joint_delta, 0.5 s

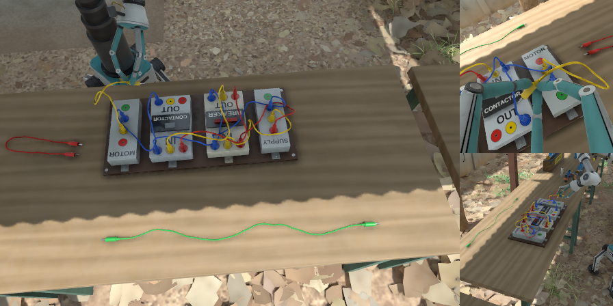R joints 119 30 -121 120 69 -106 -79, 627 -245 160, 40 -66 -63, -83 4 -56, 5, tips 0 -15 199, 5 4 198, -4 4 198. Torso joints 277. Base. Camera 1236 -495 876, -30 32 -90, 76 65 -2

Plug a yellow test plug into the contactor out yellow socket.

R469303383345467502040501t500514496i483489492m516489492 B500500500
